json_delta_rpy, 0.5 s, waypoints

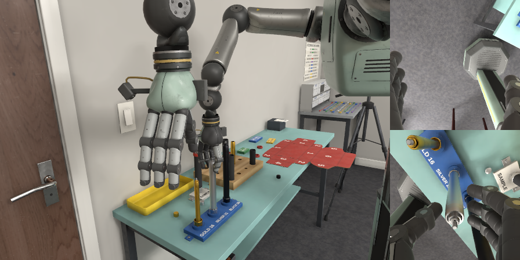R 467 -2 173, 0 -1 -100, 69 -73 1, 33, tips 0 -26 145, 23 24 147, 0 24 147, -23 24 146. L 406 420 367, 0 0 -100, 0 -100 0, 126, tips 0 76 145, 23 -74 147, 0 -74 147, -23 -74 147. Base. Camera 241 795 524, 32 -91 -26, -95 -32 -4

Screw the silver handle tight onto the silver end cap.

{"right": {"position": {"x": -1.1, "y": 1.4, "z": -0.3}, "rotation": {"roll": 0.0, "pitch": 0.0, "yaw": -7.6}, "grip": 0.04, "thumb": {"thumb_x": 0.0, "thumb_y": 12.1, "thumb_z": -1.7}, "index": {"index_x": 0.0, "index_y": -10.4, "index_z": -0.9}, "middle": {"middle_x": 0.0, "middle_y": -10.7, "middle_z": -1.4}, "ring": {"ring_x": 0.0, "ring_y": -8.7, "ring_z": -0.9}}, "left": {"position": {"x": 0.3, "y": -0.5, "z": 0.2}, "rotation": {"roll": 0.1, "pitch": 0.0, "yaw": 0.0}}, "base": {"forward": 0.0, "left": 0.1, "turn_left": 0.0}}
